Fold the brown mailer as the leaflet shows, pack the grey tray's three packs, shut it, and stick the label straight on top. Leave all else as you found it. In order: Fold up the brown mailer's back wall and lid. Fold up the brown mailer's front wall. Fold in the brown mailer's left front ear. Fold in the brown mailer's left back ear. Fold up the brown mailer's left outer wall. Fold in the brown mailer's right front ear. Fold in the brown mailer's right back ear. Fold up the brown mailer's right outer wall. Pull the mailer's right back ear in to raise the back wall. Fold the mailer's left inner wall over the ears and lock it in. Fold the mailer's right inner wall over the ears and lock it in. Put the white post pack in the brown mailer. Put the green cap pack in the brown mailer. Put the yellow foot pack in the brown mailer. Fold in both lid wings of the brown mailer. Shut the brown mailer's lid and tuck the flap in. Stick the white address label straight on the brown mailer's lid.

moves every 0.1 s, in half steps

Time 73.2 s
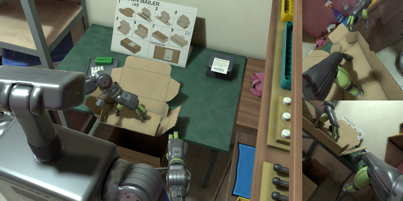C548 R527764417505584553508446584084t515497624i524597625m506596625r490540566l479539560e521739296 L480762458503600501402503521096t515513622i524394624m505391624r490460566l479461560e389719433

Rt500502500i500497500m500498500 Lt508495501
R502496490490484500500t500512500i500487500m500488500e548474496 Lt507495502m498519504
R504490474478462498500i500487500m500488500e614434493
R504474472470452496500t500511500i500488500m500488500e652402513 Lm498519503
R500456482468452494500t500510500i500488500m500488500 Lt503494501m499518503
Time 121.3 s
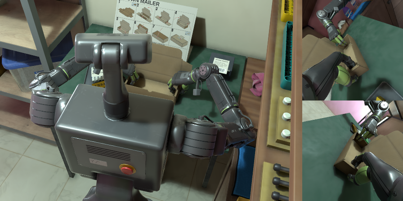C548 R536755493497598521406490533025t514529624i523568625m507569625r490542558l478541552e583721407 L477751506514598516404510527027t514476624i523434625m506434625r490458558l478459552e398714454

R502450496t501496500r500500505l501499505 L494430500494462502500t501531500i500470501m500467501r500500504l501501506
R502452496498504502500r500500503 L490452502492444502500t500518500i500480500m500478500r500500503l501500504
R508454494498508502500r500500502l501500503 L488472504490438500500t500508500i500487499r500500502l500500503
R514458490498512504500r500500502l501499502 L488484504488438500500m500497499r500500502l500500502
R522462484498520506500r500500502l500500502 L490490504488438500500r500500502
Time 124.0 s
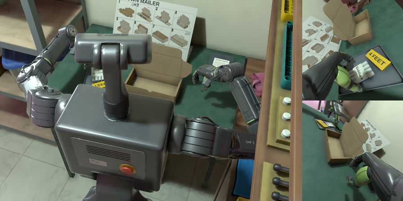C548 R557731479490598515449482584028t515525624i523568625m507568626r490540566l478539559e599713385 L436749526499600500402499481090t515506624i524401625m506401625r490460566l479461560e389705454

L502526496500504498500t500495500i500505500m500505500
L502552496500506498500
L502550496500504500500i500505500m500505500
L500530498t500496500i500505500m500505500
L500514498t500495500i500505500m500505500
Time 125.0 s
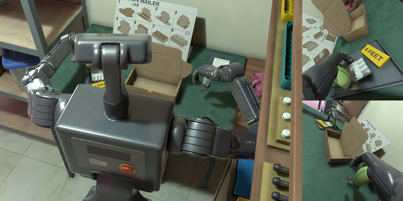C548 R557731479490598515449482584028t515525624i523568625m507568626r490540566l478539559e599713385 L437760526500600500401500484064t515494625i523416625m506415625r490460566l479461560e392709454

Lt500496500i500505500m500505500
L500496498t500501500i501500500m500505500
L500486498t500497500i500501500m500501500
L500470498t500490500i500503500m500502500r500499498l500499498
L500446498t500483499i499507500m500504499r500500497l500500497
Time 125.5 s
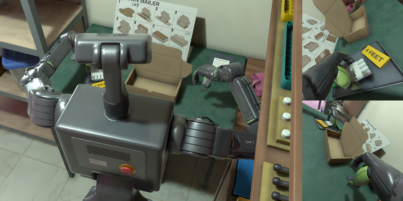C548 R557731479490598515449482584028t515525624i523568625m507568626r490540566l478539559e599713385 L437757526500600500401500484061t515493624i524417625m506418625r490460566l479461559e391708454

L500430498m500506499
L498448498t501485499i499509499m500508498r500500497l501500497
L498480498m500509498r500500497
L500496498r500500497l501499498
Lt501485499m500507499r500500497l500500498
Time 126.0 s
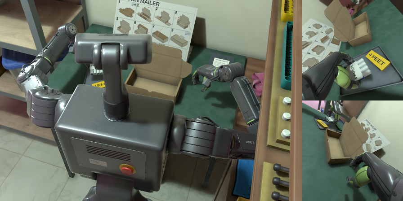C548 R557731479490598515449482584028t515525624i523568625m507568626r490540566l478539559e599713385 L437747526500600500401500484058t515491624i524418625m506419625r491460561l479460555e390705455

L506496496500496500500
L534488480500474500500r500499497l500500498
L564480463500450502500e466510472
L578476453500438502500e470506476
L580476451500436500500r499499499l500499499
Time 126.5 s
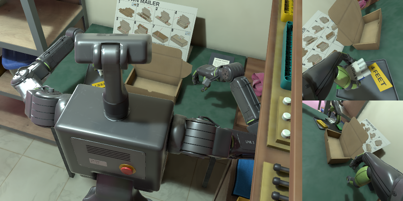C548 R557731479490598515449482584028t515525624i523568625m507568626r490540566l478539559e599713385 L448744520499600499411498454058t515491624i524418625m506418625r491459557l479460552e384706450

R500498498 L582474453502438498500
L582476457500440498500
L588480459500442498500r500499499l500499499
L594482461502446498500
L598488465502458500500
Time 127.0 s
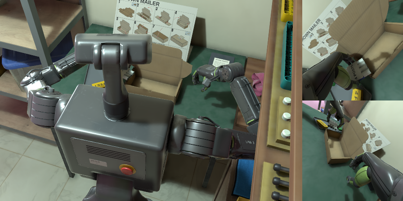C548 R557731479490598515449483584028t515525624i523568625m507568626r490540566l478539559e599713386 L472739508500600500448500414058t515491624i524418625m506418625r490458556l478459551e394711453

L598498471500468500500
L588520479500474500500
L576544483500480500500
L546572494500488500500
L516586504
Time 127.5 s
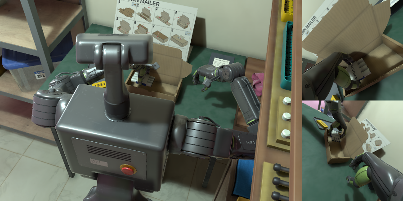C548 R557732479490598515449482584028t515525624i523568625m507568626r490540566l478539559e599713385 L494748504500600500469499405058t515491624i524418625m506418625r490458556l478458551e416719456

L500572504
L496542500e496510492
L498516498
L496504498
hold
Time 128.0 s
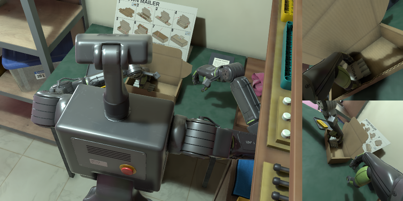C548 R557731479490598515449482584028t515525624i523568625m507568626r490540566l478539559e599714385 L494759504500600500469500405058t515491624i524418625m506418625r490458556l478458551e416722453

L498498500
hold
Lt501489499i500506499m500505499r500499500
Lt500496500i500502500m500502500
Lt500501500i500499500m500499500r500501500
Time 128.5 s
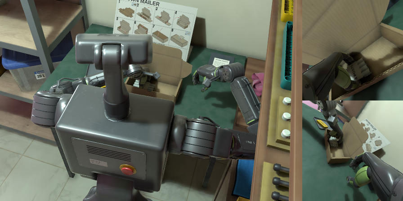C548 R557731479490598515449482584028t515525624i523568625m507568626r490540566l478539559e599714385 L494759504500600500469500405059t515492624i524418625m506418625r490457556l478458551e416722453

Lt500503500i500497500m500497500r500501500
Li500497500m500497500
hold
hold
Lt500502500m500498500
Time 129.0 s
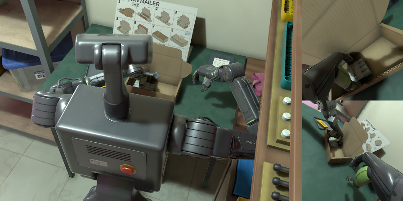C548 R557731479490598515449482584028t515525624i523568625m507568626r490540566l478539559e599714385 L494759504500600500469500405064t515494624i524415625m506416625r490458556l478459551e416722453

L498488498
L496450492
L490410490
L472402490500498500500
L448420494500496500500t500499500i500499500m500499500r500500501l500501501
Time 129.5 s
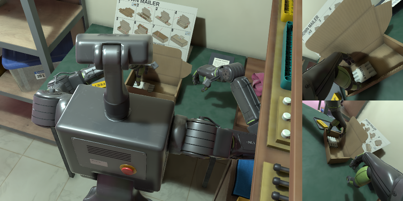C548 R557731479490598515449482584028t515525624i523568625m507568626r490540566l478539559e599714385 L490742503500600500470500405066t515495624i524415625m506414625r490458556l478459551e414718456

L420452511500494500500t500498500r500502503l501503503
L400482529498492500500i500499500r500501506l500502505e426480491
L394496539498492500500i500499500r500501504e424480485
L396498543500492500500r500500503l500500502e432482481
L398500549500490500500r500500502l500499503e440482480
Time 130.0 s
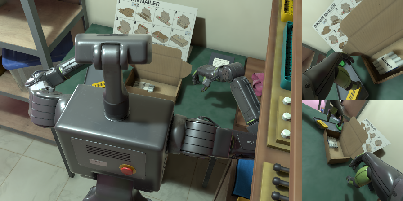C548 R557731479490598515449482584028t515525624i523568625m507568626r490540566l478539559e599714385 L464738512500600500477500403066t515494624i524413625m506413625r490460562l478461556e395712453

L404502555500488500500
L415506567500486500500r500500502
L429512579500486500500r500500502l501500501
L451522592502484502500r500500502
L469528600502482502500r500500502
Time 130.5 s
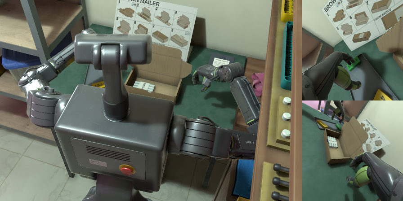C548 R557731479490598515449482584028t515525624i523568625m507568626r490540566l478539559e599714386 L444742534500600499491499400066t515494624i524413625m506413625r490460565l479460559e390709453

L479532600502480502500l500501501
L483530594502482500500
L490518558502490500500
hold
hold
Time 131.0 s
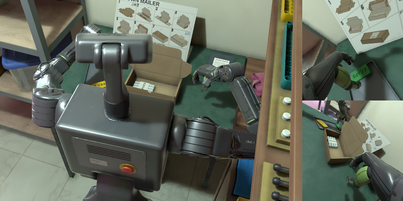C548 R557732479490598515449482584028t515525624i523568625m507568626r490540566l478539559e599714385 L441748550500600499501499400066t515494624i524413625m506413625r490460566l479461559e402707459

hold
L500498498
hold
L500514498t500495500i500506500m500505500
L498542496500498500500
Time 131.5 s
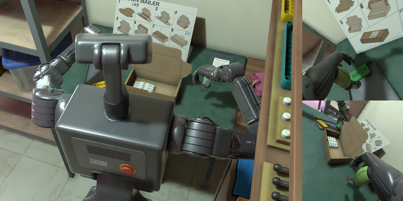C548 R557731479490598515449482584028t515525624i523568625m507568626r490540566l478539559e599714385 L441750550500600500501500400061t515491624i524416625m506416625r490460566l479461559e402708459

L496552494t500495500i500506500m500505500
L498540496t500496500i500505500m500505500
L500520498t500496500i500505500m500505500
L500508498t500496500i500505500m500505500
L500500498t500496500i500505500m500505500
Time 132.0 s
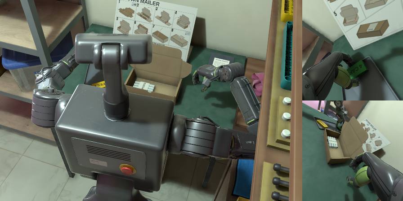C548 R557731479490598515449482584028t515525624i523568625m507568626r490540566l478539559e599714385 L441758549500600499502499400047t515485624i524424625m506423625r490460566l479461559e404711458

Lt500496500i500505500m500505500
Lt500496500i500505500m500505500
Lt500496500i500505500m500505500
Lt500496500i500505500m500505500
Lt500501500i500499500m500505500
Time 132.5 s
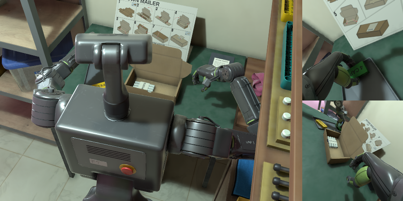C548 R557731479490598515449482584028t515525624i523568625m507568626r490540566l478539559e599714385 L441758549500600500502500400038t515482625i524430626m506429626r490460566l479461559e404711458

Lt500496499i499501499m500501499
Lt501489498i499504499m500503498r500500498l500499498
Lt501483497i499507499m500505498r500500497l501500497
Lm500506498l501499497
L500492498i499507498m500507498r500500497l501499497
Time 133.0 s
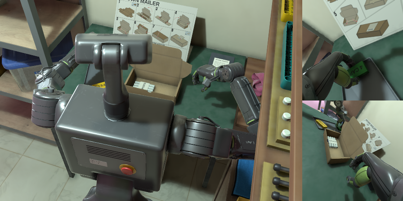C548 R557731479490598515449482584028t515525624i523568625m507568626r490540566l478539559e599714385 L441758549500600499502499400036t515480624i523430625m506429625r491460563l479460556e404711458

L498482498i499508498r500500497
L498458498l500500498e492480508
L498432498r500500497l500500498
L500434498
L500466498r499499497l500499498
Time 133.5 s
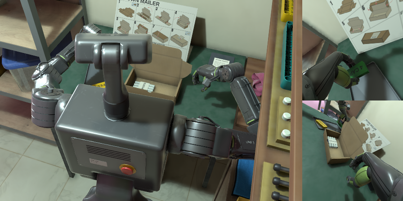C548 R557731479490598515449482584028t515525624i523568625m507568626r490540566l478539559e599713385 L441746549500600500502500400036t515481624i523430625m506430625r491460559l479460553e402707459

hold
hold
Lr500499499l500499498
L504492474500504500500
L511480430500510500500
